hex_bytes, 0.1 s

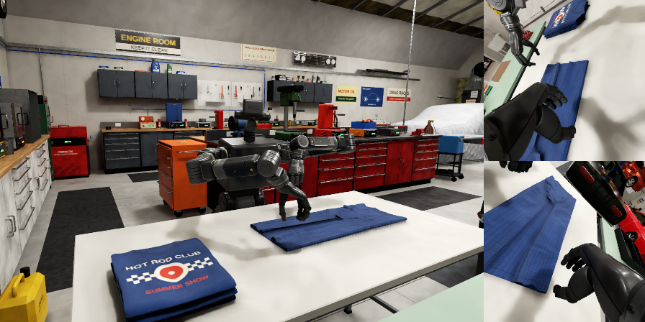R 180 370 1026, -2 100 -8, 93 4 36, 44, tips 15 17 124, 21 76 125, 4 76 125, -12 77 121, -27 79 109. L 232 354 1354, 3 99 10, 33 -10 94, 51, tips 15 -14 124, 21 -80 125, 4 -80 125, -13 -80 122, -28 -83 109. Base. Camera 1287, 0 16 99, 100 -1 0

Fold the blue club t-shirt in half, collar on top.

8317F57EC7D88337B289080080080080080080080080080080080080080080080080080080080080080076B800800800800800800800800800800800800800800800800800800
